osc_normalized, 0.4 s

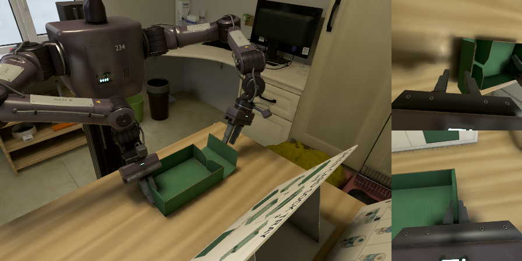R 519 -99 822, 64 -1 -77, -1 -100 0, 6. L 509 228 876, -1 -43 -90, -1 -90 43, 34. Base. Camera 962 -338 1395, -62 55 -56, 65 76 3

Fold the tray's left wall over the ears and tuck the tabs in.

[0.000, -0.002, 0.000, 0.000, 0.000, 0.000, 0.88, -0.004, -0.300, 0.039, -0.448, 0.002, -0.002, -0.08, 0.000, 0.000, 0.000]
